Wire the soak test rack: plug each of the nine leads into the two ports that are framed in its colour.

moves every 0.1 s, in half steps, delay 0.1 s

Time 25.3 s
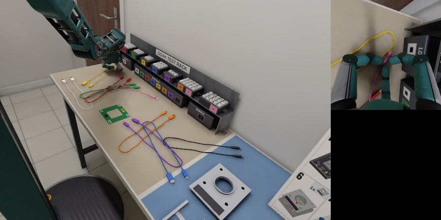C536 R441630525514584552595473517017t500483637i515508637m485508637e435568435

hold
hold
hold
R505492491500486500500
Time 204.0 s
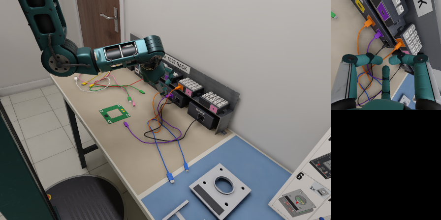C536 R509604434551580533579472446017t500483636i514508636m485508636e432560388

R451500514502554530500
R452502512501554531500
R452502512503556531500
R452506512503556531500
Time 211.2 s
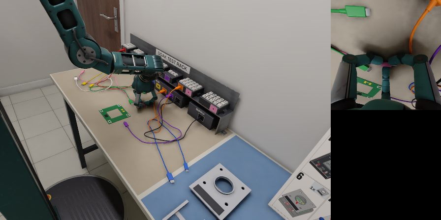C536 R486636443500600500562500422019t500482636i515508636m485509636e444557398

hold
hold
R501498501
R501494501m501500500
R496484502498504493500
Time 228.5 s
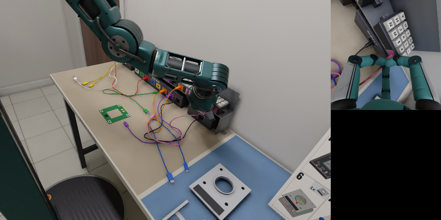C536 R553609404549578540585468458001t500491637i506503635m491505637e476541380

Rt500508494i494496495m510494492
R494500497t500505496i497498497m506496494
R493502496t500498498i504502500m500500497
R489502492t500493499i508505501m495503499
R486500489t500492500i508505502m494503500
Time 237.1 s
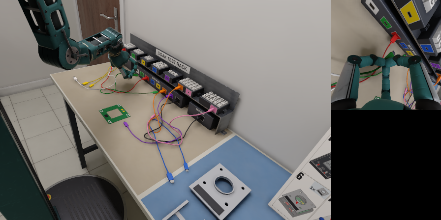C536 R470619484552581527575472440000t500491636i505503634m491505636e428559396

R503546558514462477500
R509534542512474484500
R518518528507488493500
R517506517t500507496
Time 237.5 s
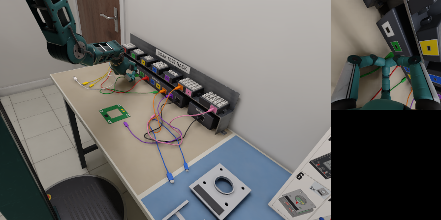C536 R471627496554571546583465456000t500491636i505503634m491505636e430558404

R509502505500498500500t500505497i495497496m506496495
hold
hold
R497502503500500497500
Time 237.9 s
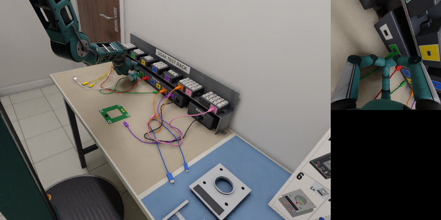C536 R473628497554570547583465457000t500491636i505503635m491505636e432557406

R497502506500498497500
R502500507
R506500506
R507500504
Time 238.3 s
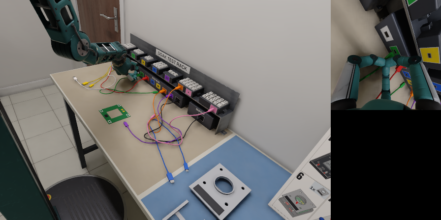C536 R473628498554570547583464458000t500491636i505503635m491505636e432557407

R507500504
hold
hold
hold
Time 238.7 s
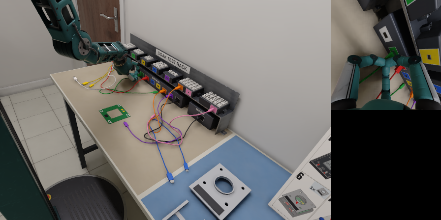C536 R474628499554570547583464458000t500491636i505503634m491505636e433556408

hold
R506500506m507496495
R510498510t500506496i493496495m508495494
R514498511t500507495m509495493
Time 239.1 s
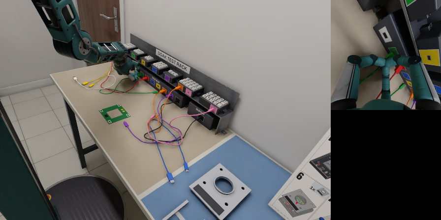C536 R474628499554570547583464458000t500491636i505503634m491505636e433556409

R517496514501500499500i492495494
R520496517
R523494519m510494493
R524494521
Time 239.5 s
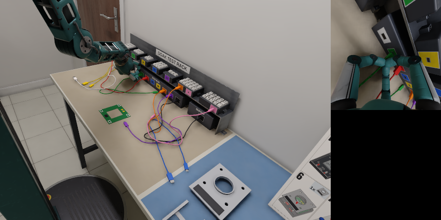C536 R475628500554570547583464458001t500490635i505503634m491505636e434556410

R523496519
hold
R522494518
R513496512
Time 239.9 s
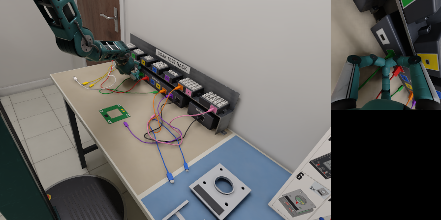C536 R476628501554570547584464458001t500490635i505503634m491505635e435555412

R504498504
R499500499
R496500496
R496500496
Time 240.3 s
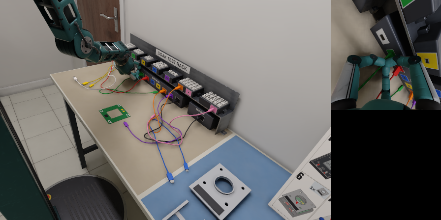C536 R476628501554569548583464458001t500490636i505503635m491505636e434556410

R496500496t500506497i495497497m507496495
Rt500507496i494496495m508495493
Ri493496494m509495492
Rt500508495i492495494m510494492
R496502496t500504496i496498496m506496494
R493502496t500498499i503502500m500500498
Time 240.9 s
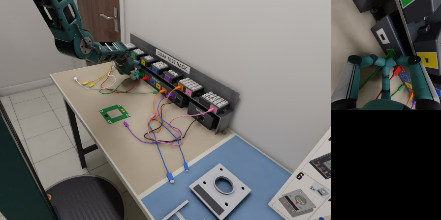C536 R475628500554569548583464458000t500491636i505503635m491505637e434556410

R489502492t500493500i509505501m495503500
R487500490t500492501m494504501
R484496488
R480490483t500498500
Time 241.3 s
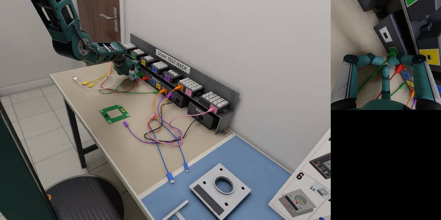C536 R473628499554569548583464458014t500484637i513507636m487508636e433557408

R468476475
R461468468
R473476477
hold
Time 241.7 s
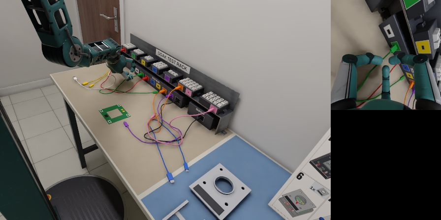C536 R466623493554569548583464458017t500483636i514508636m485508637e428559400

hold
hold
hold
R511494477492494500500t500498500i502501500m498501499
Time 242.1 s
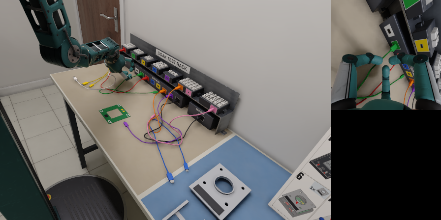C536 R466623493554569548583464458017t500483636i514508636m485508637e428559398

R522488451483490500500
R532480429477488500500i502501500
R539474416474486498500
R543470411472486495500
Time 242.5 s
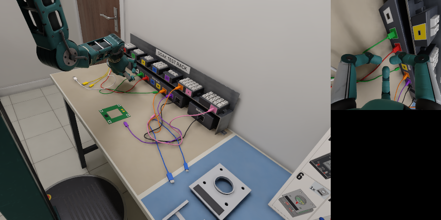C536 R471619481551575542586459469021t500481636i516509636m484509636e427559394

R543470411472486495500
R542470410473486493500
R542470410472486492500
R543470411472488492500
